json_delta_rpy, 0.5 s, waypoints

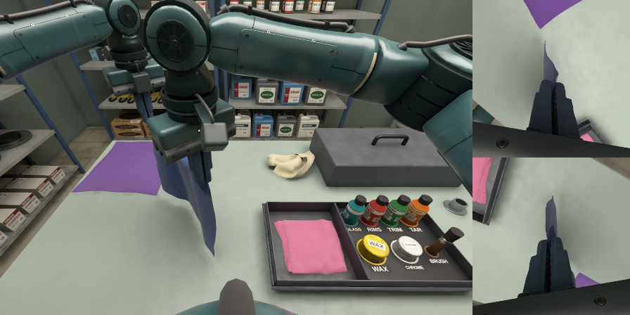R 359 58 300, 1 0 -100, -62 78 0, 3. L 566 221 301, 0 2 -100, 62 -78 -1, 3. Base. Head 0 40. Camera 114 0 546, 77 0 -64, 0 -100 0

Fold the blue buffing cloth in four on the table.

{"right": {"position": {"x": -32.6, "y": 41.5, "z": -1.1}, "rotation": {"roll": 0.4, "pitch": 0.3, "yaw": -16.0}, "grip": 0.03}, "left": {"position": {"x": 4.9, "y": -21.1, "z": -1.0}, "rotation": {"roll": -0.1, "pitch": 0.1, "yaw": -16.4}, "grip": 0.03}, "head": {"pan": 0.0, "tilt": 0.1}}
